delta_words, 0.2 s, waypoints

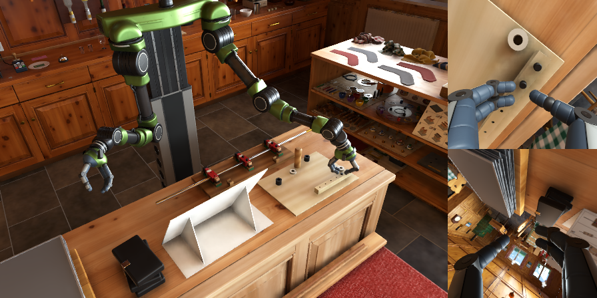R -508 821 947, 16 55 -82, 61 60 52, 41, tips 0 -30 145, 12 29 147, -12 29 147. L 482 1051 1240, 0 100 0, 90 0 -44, 20, tips 0 19 130, 12 -18 131, -12 -18 131. Base. Camera 1967, -3 58 81, 100 6 0

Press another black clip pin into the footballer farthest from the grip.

R right 0t500500501i500500501m500500501 L down 7 away 1t500499500i500500500m500500500 B500500500
